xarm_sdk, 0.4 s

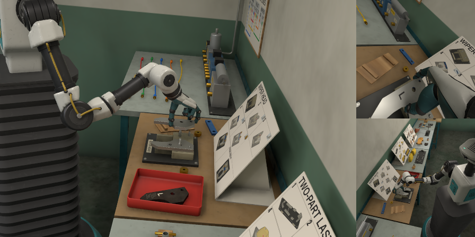R 477 -315 105, 0 5 -100, 100 7 0, 78, tips 15 4 125, 25 88 127, 4 105 125, -10 43 56, -22 41 51. Base. Camera -197 -1526 764, 43 80 -42, 89 -44 9
arm.set_servo_cartesian([477.3, -315.4, 104.7, -180.0, -2.8, 94.1])
arm.set_gripper_position(691)
arm.move_thumb(14.8, 3.7, 125.3)
arm.move_index(25.0, 88.4, 127.3)
arm.move_middle(4.0, 105.2, 124.6)
arm.move_ring(-9.9, 43.3, 55.7)
arm.move_little(-21.6, 41.5, 51.3)
base.move(0.0, 0.0, 0.0)

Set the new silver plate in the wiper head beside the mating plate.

arm.set_servo_cartesian([476.8, -314.9, 92.6, -179.8, -3.3, 94.1])
arm.set_gripper_position(558)
arm.move_thumb(19.4, 55.8, 113.2)
arm.move_index(18.4, 70.3, 126.4)
arm.move_middle(8.2, 66.1, 120.5)
arm.move_ring(-10.0, 43.6, 55.4)
arm.move_little(-21.1, 41.5, 51.3)
